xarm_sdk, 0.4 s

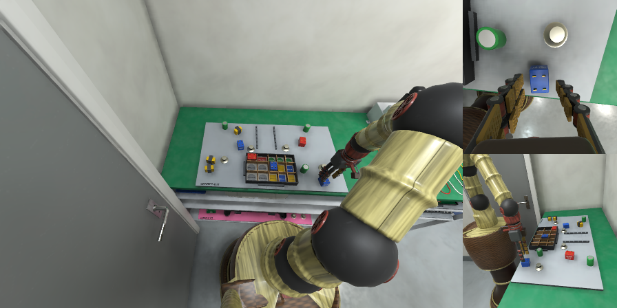R 351 -354 937, 0 0 -100, -5 -100 0, 52. Base. Camera 44 176 1736, 54 -9 -84, -16 -99 0
arm.set_servo_cartesian([351.4, -354.1, 937.5, -179.8, -0.1, -2.7])
arm.set_gripper_position(332)
base.move(0.0, 0.0, 0.0)

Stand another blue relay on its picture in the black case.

arm.set_servo_cartesian([352.0, -354.1, 915.8, -179.7, 0.0, -2.7])
